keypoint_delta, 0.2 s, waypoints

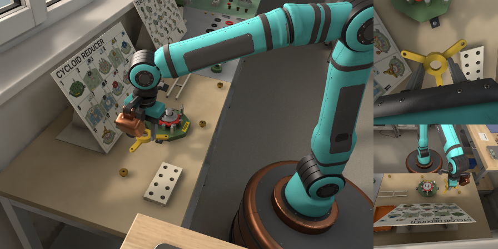R -71 638 698, 0 100 -1, 92 0 -38, 51. Camera 1465, 6 64 76, 100 -10 0

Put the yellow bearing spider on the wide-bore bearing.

R545486570505501471496501532
